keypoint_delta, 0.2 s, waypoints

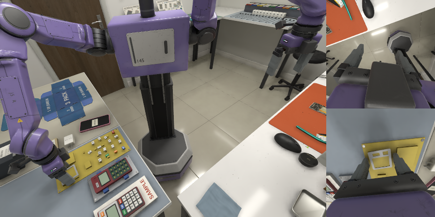R -404 540 257, 0 100 0, -64 0 76, 69. L 425 302 507, 0 100 0, -99 0 -11, 94. Base. Camera 559, -5 67 74, 100 7 0

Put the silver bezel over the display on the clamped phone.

R500501501491500511511500488 L500500500 B500500500
